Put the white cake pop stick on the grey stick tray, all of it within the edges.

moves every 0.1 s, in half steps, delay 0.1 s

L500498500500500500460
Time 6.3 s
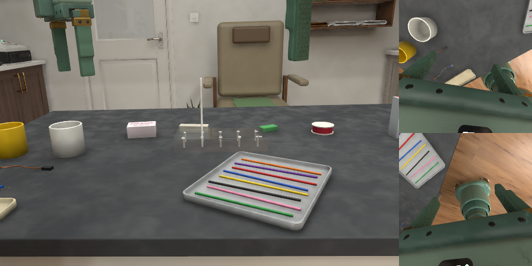C517 R533507318500600500561500421110e558453250 L446515389500600500562500422110e377465370

L506500506502502496460
R499498498 L518504517506508487460
R499498498 L529506531509512477465
L539508539512516474500
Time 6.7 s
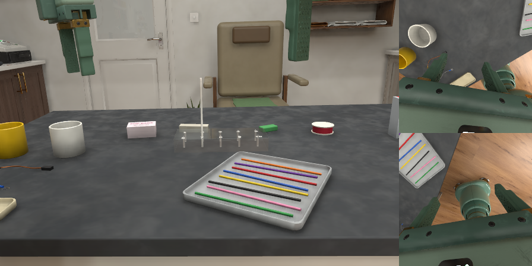C517 R533507318500600500561500421110e558453251 L449516392506600502559498419055e376467371

L546508542514518470500
L548508543515520467500
L548508543515520467500
L548508543515518467500
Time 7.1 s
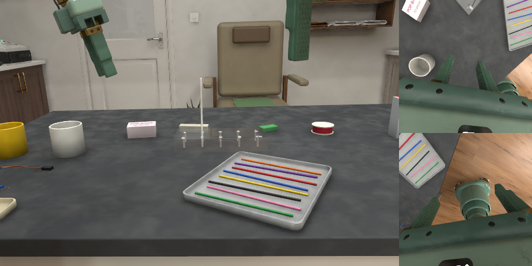C517 R533507318500600500561500421110e558453251 L458518401528596509547494412045e375473371

L550508542515518467500
L551508539516518466500
L551510536516518466500
L550510534515518464500
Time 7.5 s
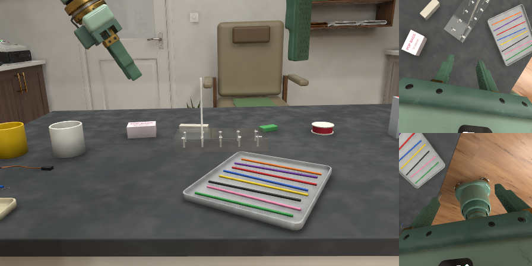C517 R533507318500600500561500421110e558453251 L469520409551585513533494406045e375475372

L553512531514518465500
L552514526515518467500
L546514520512516471500
L536512512511512476500
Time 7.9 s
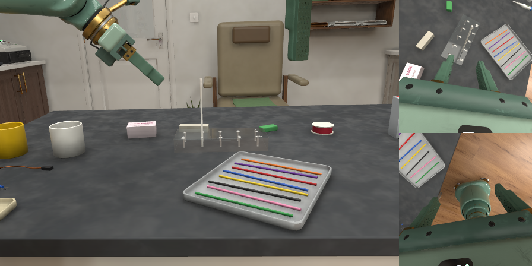C517 R533507318500600500561500421110e558453251 L480523415571570512519497402045e377480373

L522506505508508486500
hold
L502500499501500497500
L499500498
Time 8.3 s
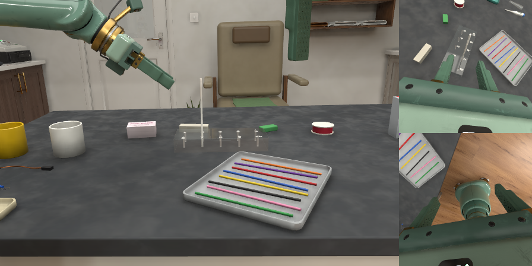C517 R533507318500600500561500421110e558453251 L484525416577563511514500401045e379483375

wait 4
L499498498
hold
hold
L504498500499500498500
L528504503501500487500
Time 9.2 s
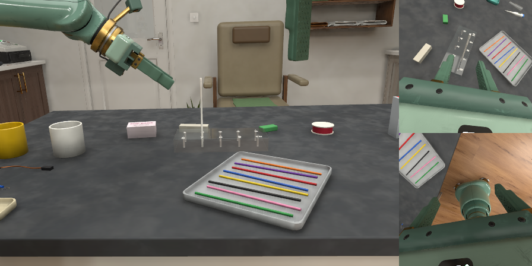C517 R533507318500600500561500421110e558453251 L484525416577563511514500401045e379483374

L554510506504500476500
L560512509504500473500
L555510508504500476500
L542506506504500481500
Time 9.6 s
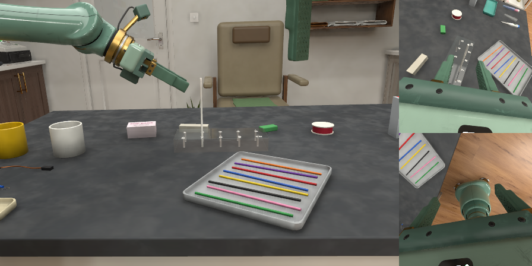C517 R533507318500600500561500421110e558453251 L493527418585552512514500401045e383489377

L528504503503500486500
L514500500
L504498500501498497500
hold
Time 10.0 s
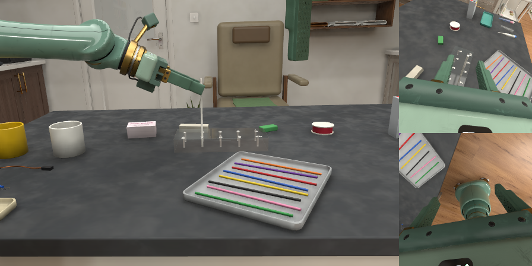C517 R533507318500600500561500421110e558453251 L499528419589543512514500401045e387495378

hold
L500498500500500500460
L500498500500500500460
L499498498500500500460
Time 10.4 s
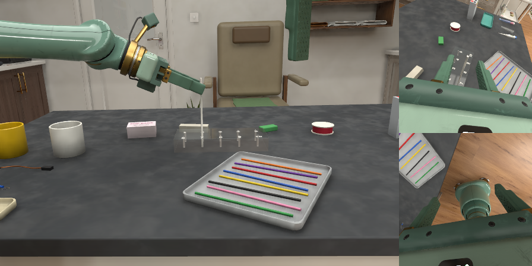C517 R533507318500600500561500421110e558453251 L499528419589543513514500401040e387495378

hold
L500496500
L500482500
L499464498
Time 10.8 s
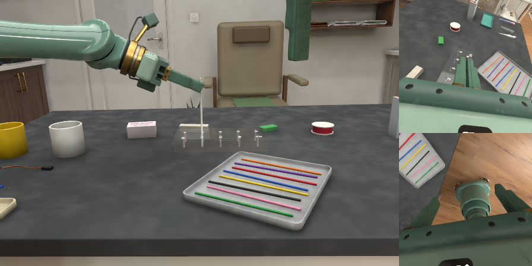C517 R533507318500600500561500421110e558453251 L500528419589543513514500401002e387495378

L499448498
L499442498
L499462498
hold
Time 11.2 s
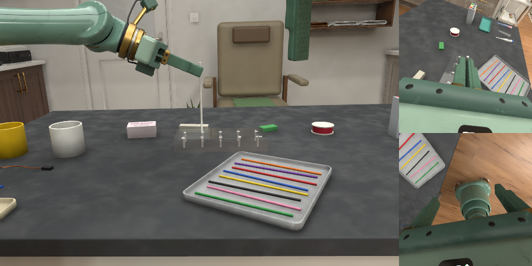C517 R533507318500600500561500421110e558453251 L499518419589543513514500401004e386492378

L500496500
L500498500
L501498497500502500500
L509500487503506508500
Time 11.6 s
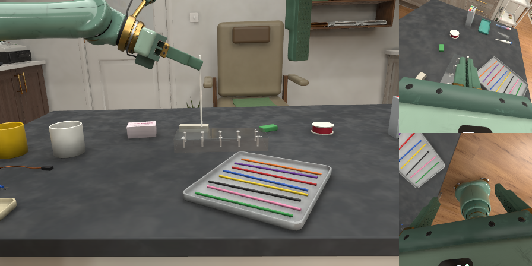C517 R533507318500600500561500421110e558453251 L499517419589543513514500401002e386492378

L517502475504508517500
L524504463506510527500
L528504458507512533500
L530508457509514537500
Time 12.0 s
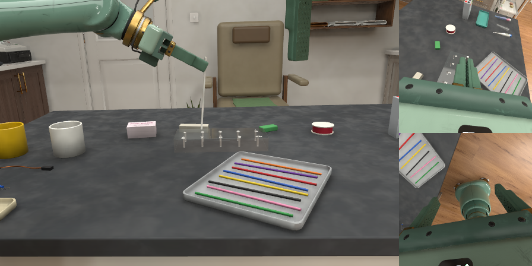C517 R533507318500600500561500421110e558453251 L503517414585552509508504400003e390494380

L531510456509514537500
L530510455508514535500
L529510456508514535500
L527512457509514537500
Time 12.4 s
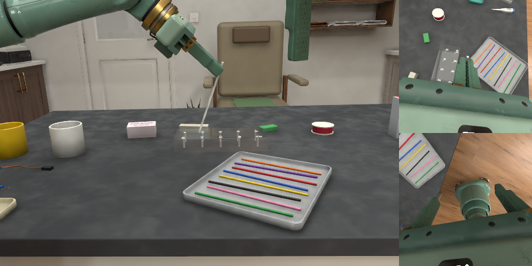C517 R533507318500600500561500421110e558453251 L509519405569572505496510401003e403497384

L527512457509514537500
L527514457507514538500
L527516457507514538500
L528518458508516535500
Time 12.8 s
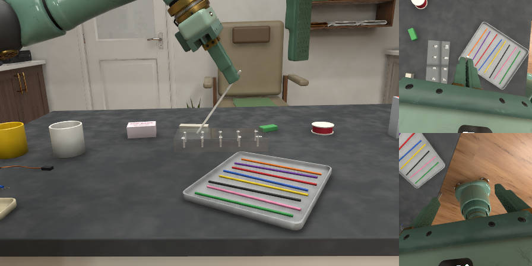C517 R533507318500600500561500421110e558453251 L515522396548587504483514402003e420495386

L526520460508516535500
L525522461508514535500
L523524462509514537500
L523526462509514537500
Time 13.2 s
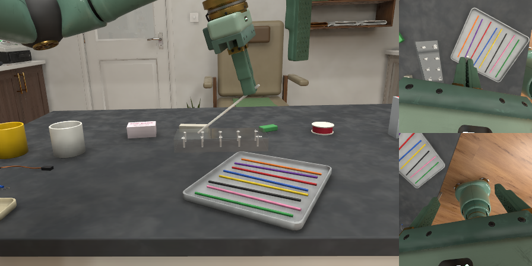C517 R533507318500600500561500421110e558453251 L521527388525597505469512406003e438492385

L521526463508514535500
L522528464508514535500
L522530467508514535500
L520532468508514535500
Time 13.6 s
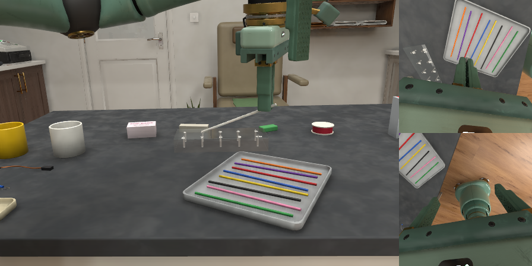C517 R533507318500600500561500421110e558453251 L526533380499600509456508410003e455488379

L518532469509514532500
L514526474507512526500
L510518482506508520500
L504510491502504511500
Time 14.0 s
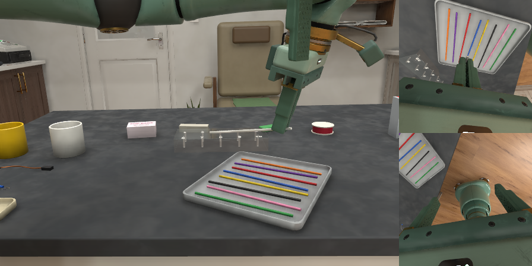C517 R533507318500600500561500421110e558453251 L530539374477596516447501416003e470487370

hold
hold
hold
L514522491503500501500
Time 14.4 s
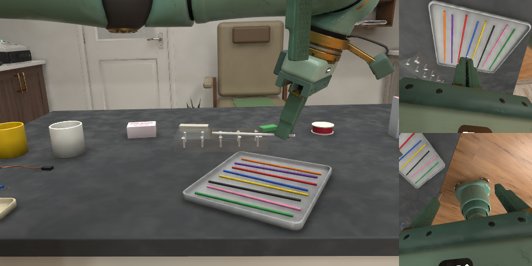C517 R533507318500600500561500421110e558453251 L530541373472595517445499416003e473488367

L526544486
L529558482
L525556484
L517548489
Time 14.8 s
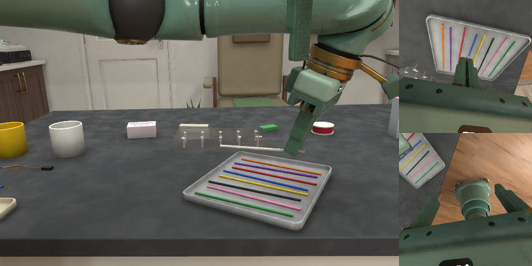C517 R533507318500600500561500421110e558453251 L535548371471594518445499416003e478492362

L510536494502500499500
L505524497
L501516497
hold
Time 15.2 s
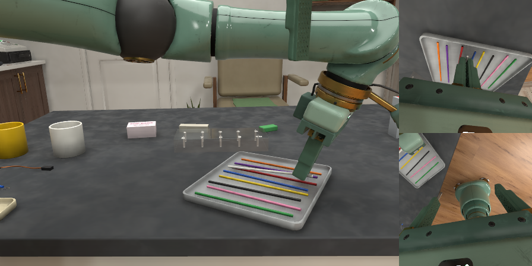C517 R533507318500600500561500421110e558453251 L537557369472594519445500416003e481497358

hold
L500500500
hold
hold
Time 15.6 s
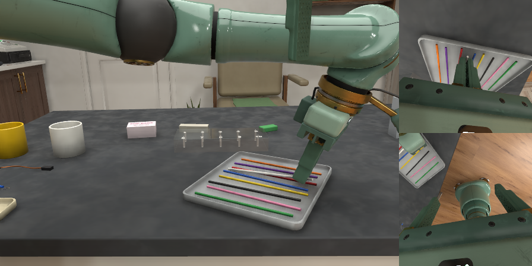C517 R533507318500600500561500421110e558453251 L537557369471594519445500416003e481498358

L499500498499500498519
hold
hold
hold
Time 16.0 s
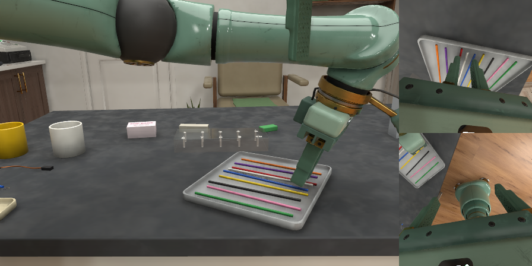C517 R533507318500600500561500421110e558453251 L537558369472594519445500416022e481498358

L500494500
L501476497496500493500
L501454497491500486500
L497430495488500481500
